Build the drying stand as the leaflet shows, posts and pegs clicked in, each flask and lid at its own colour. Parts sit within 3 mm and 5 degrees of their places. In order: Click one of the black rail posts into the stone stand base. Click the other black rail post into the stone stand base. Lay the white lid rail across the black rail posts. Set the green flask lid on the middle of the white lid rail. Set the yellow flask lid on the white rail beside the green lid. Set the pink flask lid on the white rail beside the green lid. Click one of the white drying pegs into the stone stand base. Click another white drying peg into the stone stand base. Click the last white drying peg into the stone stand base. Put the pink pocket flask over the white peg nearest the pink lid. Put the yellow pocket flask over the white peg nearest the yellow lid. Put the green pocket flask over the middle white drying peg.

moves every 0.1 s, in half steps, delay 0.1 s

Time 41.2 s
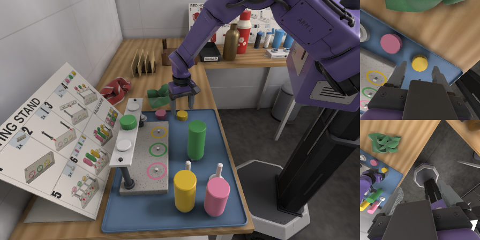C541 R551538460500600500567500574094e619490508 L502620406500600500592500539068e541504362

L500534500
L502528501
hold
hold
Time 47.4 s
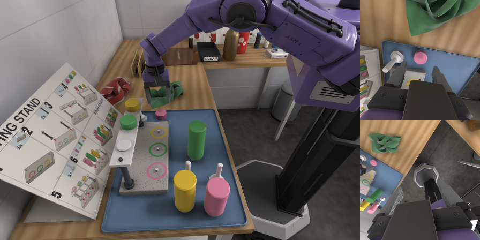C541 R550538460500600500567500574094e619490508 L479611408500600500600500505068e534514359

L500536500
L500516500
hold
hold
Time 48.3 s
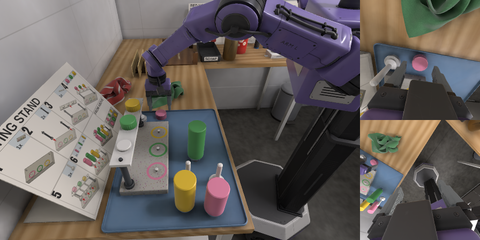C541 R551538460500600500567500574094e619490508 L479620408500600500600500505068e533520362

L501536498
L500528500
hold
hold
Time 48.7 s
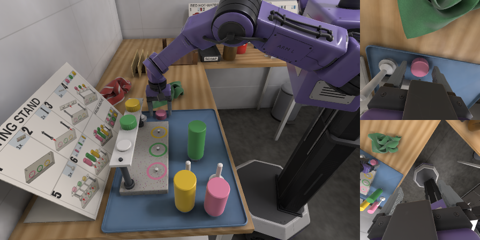C541 R551538460500600500567500574094e619490508 L479626408500600500600500505068e531523363

hold
L500500500502500501460
L500500500500500500460
L500500500500500500460
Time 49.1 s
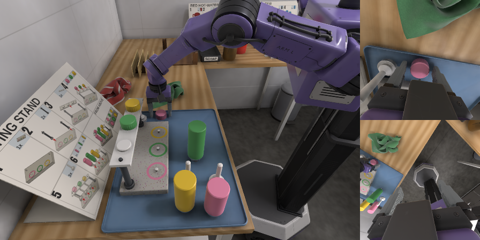C541 R551538460500600500567500574094e619490508 L479627408500600500600500505067e531524363

L500500500500500500490
L500496500500500500490
L501478498500500500490
L501454498
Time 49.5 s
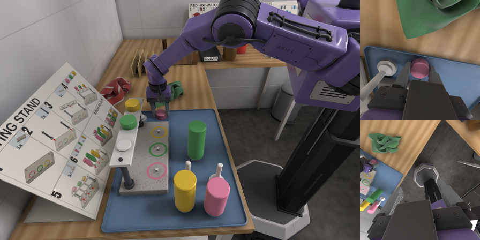C541 R551538460500600500567500574094e619490508 L479627408500600500600500505047e531524363

L499420494
L500394490500498500500e519442469
L496376482500490500500
L495372471500480500500
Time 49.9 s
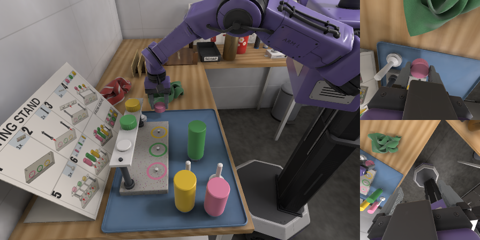C541 R551538460500600500567500574094e619490508 L479613407499600500600501505047e533517360

L491374456501470498500
L487382437500464497500
L483394419500460497500
L478410403498460499500
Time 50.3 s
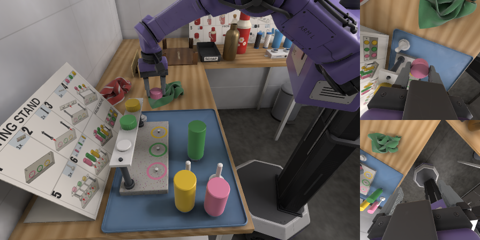C541 R551538460500600500567500574094e619490508 L477593399499600501598500522047e539506353

L476430389498458499500
L475450378498458499500
L473468371498458499500
L472478368500460500500e512498438
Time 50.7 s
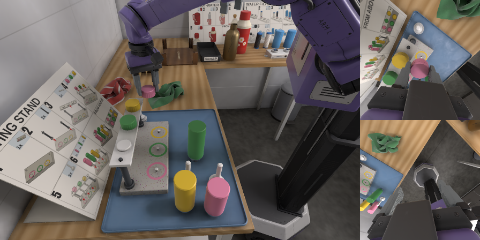C541 R551538460500600500567500574094e619490508 L473581381500600500589500545047e543500344

L471484367500460500500e508504440
L471488367500460500500e505508444
L471492367500458500500e502512451
L471498370498460499500
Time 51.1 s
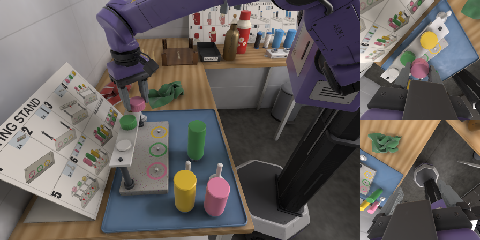C541 R551538460500600500567500574094e619490508 L468578358500600501576500564047e545500334

L473510374498464499500
L475520388497472500500
L483530417
L489534452499492502500
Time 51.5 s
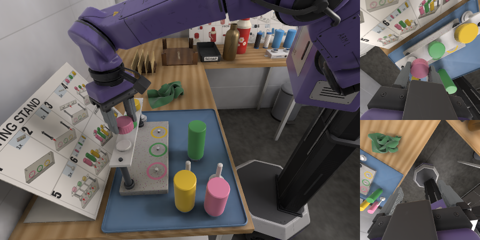C541 R551538460500600500567500574094e619490508 L463580338500600500562499578047e544503327

L497534480
L499528494
L500518500
hold
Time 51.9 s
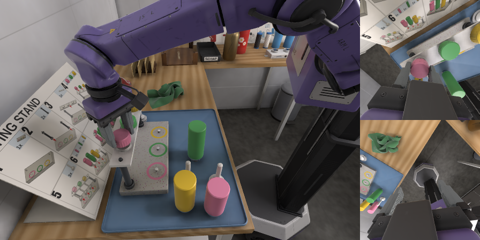C541 R551538460500600500567500574094e619490508 L463585333500600500560500580047e543506326

hold
hold
hold
L500506503
L500512503
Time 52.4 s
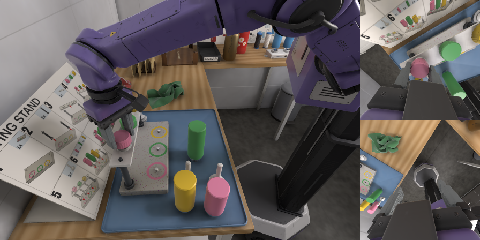C541 R551538460500600500567500574094e619490508 L463586333500600500560500580047e542506325

L500518500
L500518500
L500518500
L500516500
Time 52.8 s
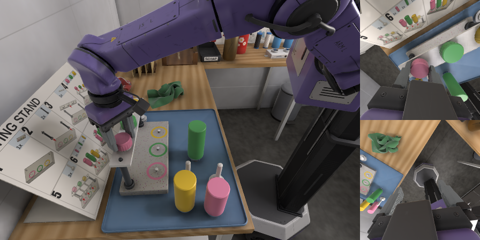C541 R551538460500600500567500574094e619490508 L462589333500600500560500580047e542507326

L500512500
hold
hold
hold
L500502500500500500513
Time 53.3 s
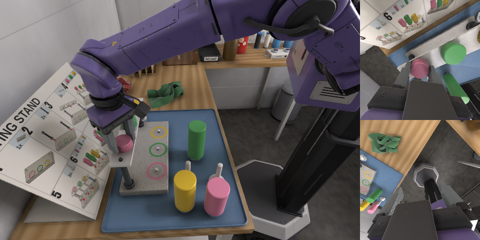C541 R551538460500600500567500574094e619490508 L462591334500600500560500580047e541508326

hold
hold
hold
L502496501
L502478501
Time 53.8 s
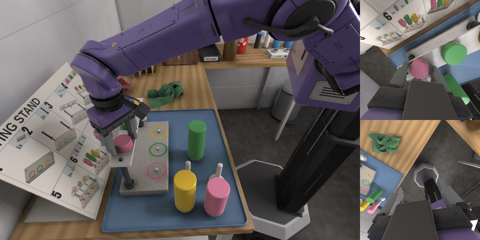C541 R551538460500600500567500574094e619490508 L462591333500600500560500580060e541508326

L506458499
L525446497500494500500
L552450494500486500474
L589470492500474500500e571438466
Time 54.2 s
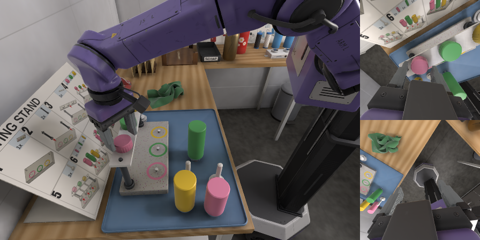C541 R550538460500600500567500574094e619490508 L463586333499600500560500580060e543505325

L616490490500464500500
L632510488501456498500
L637524489501452498500
L632540488500450497500
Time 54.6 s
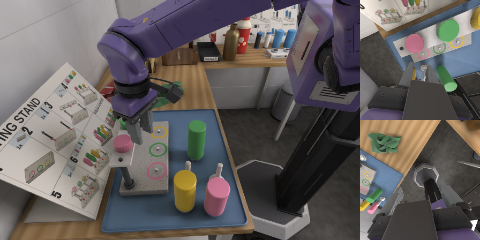C541 R551538460500600500567500574094e619490508 L480583332499600500545501589034e557494320

L623554491500452497500
L599568492500460497500
L572574495501472498500e507494500
L541564496e490506497
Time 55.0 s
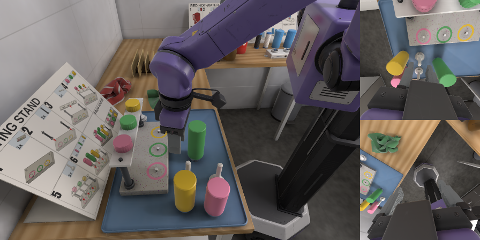C541 R551538460500600500567500574094e619490508 L501590330499600500519500598034e568486320

L520548497e484510495
L506526499e487508497
hold
hold
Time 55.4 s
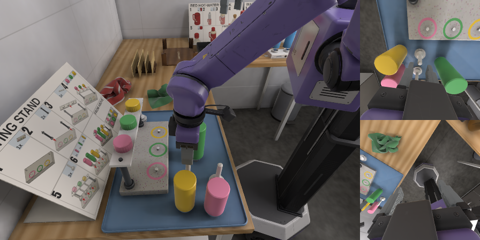C541 R550538460500600500567500574094e619490508 L506600330500600500513500599034e567487320

hold
hold
L500518500
L500538500
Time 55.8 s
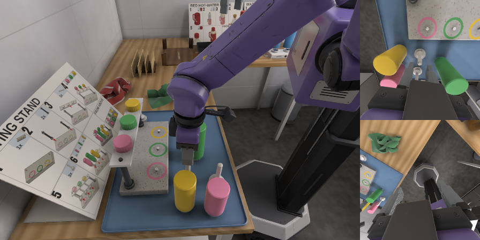C541 R551538460500600500567500574094e619490508 L506600330500600500513500599034e566487320

L502556501
L502562501
L500552500
L501538498
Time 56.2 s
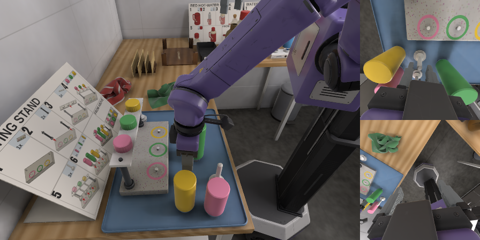C541 R551538460500600500567500574094e619490508 L506608330500600500513500599034e561490320

L501520498
hold
hold
L500500500500500500466
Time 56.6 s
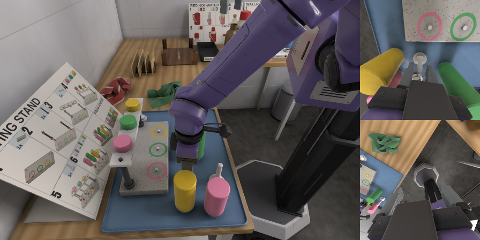C541 R551538460500600500567500574094e619490508 L506613330500600500513500599034e558492320

hold
hold
hold
L502496501
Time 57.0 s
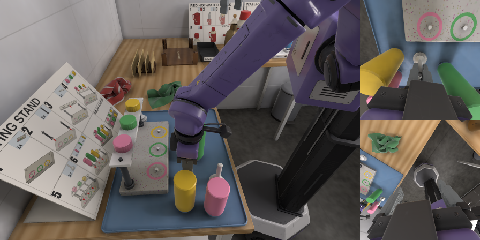C541 R551538460500600500567500574094e619490508 L506613330500600500513500599013e558492320

L500478500
L496454502
L476426505498494499500
L453410509498486499500e523482510
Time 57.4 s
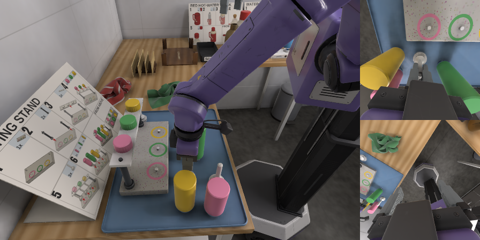C541 R550538460500600500567500574094e619490508 L506608330500600500513500599013e560491320

L421414515500480500500
L400432519500478500500
L394466520500480500500
L404496517500482500500
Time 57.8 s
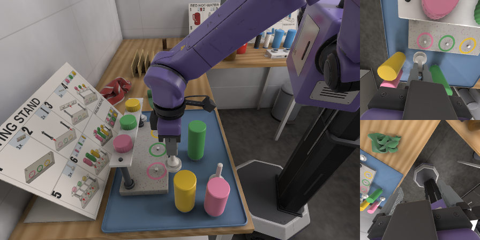C541 R551538460500600500567500574094e619490508 L493595332500600500502500600013e561490323

L433520512
L462532507
L488534503
L497530500
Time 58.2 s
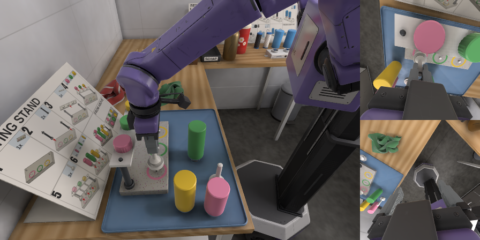C541 R550538460500600500567500574094e619490508 L482598334501600500495500600013e552495327

L500518500
L500510500
hold
hold
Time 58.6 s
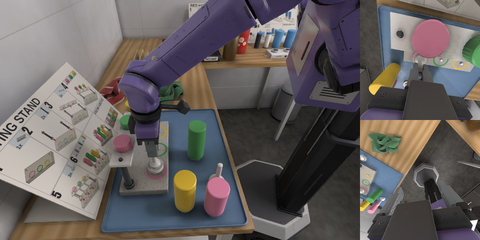C541 R551538460500600500567500574094e619490508 L482601334500600500496500600013e550497327

hold
L502506501
L502512501
L502520501
L500522500
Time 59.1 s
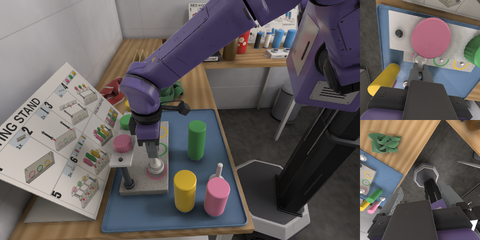C541 R551538460500600500567500574094e619490508 L482602334500600500496500600013e549497327

L500526500
L500528500
L500532500
L500536500
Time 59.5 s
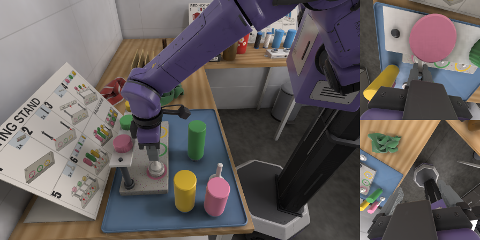C541 R551538460500600500567500574094e619490508 L482605334500600500496500600013e548499328

L498536499
L500526500
L500516500
L500506500
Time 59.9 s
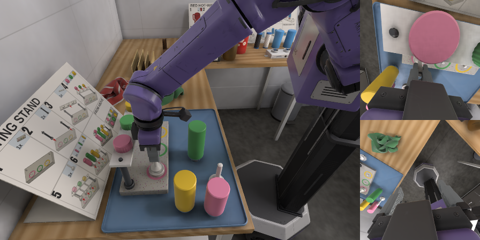C541 R552538460499600500567501574094e619490508 L482606334499600500496500600013e547500328

L500498500
L500492500
hold
hold
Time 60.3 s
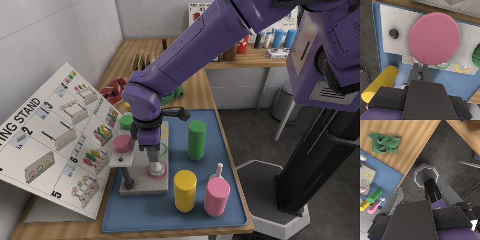C541 R550538460500600500567500574094e619490508 L482606334500600500496500600013e548499328

hold
L502492501500500500513
hold
hold
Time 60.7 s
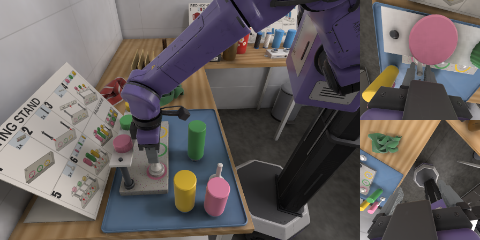C541 R550538460500600500567500574094e619490508 L482605335500600500496500600026e548499328

hold
L498498499
L498478499
L503456500e522482491
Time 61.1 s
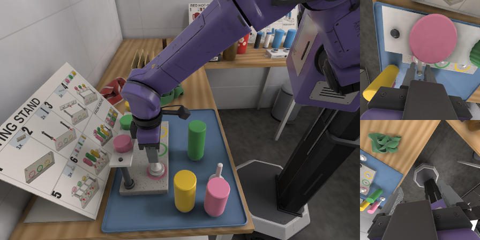C541 R550538460500600500567500574094e619490508 L482605334500600500496500600026e548499328

L517436498
L539432495500500500508
L574442489
L608458484
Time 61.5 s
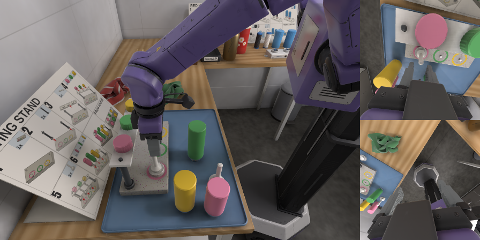C541 R551538460500600500567500574094e619490508 L485595334500600500496500600034e553494326

L630478481
L643492481e596436526
L645504482e581434589
L640514481e562442633
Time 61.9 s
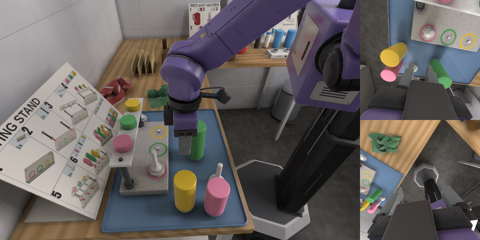C541 R551538460500600500567500574094e619490508 L506591331499600500496500600034e569484325

L619528483e538464612
L595542484e517486563
L560544488e495500519
L530540490
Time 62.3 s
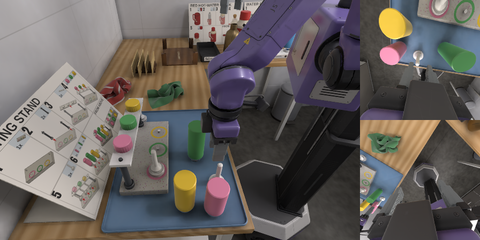C541 R551538461500600500567500574094e619490508 L526596329499600500496500600034e577476342

L509524494
hold
L500502503
hold
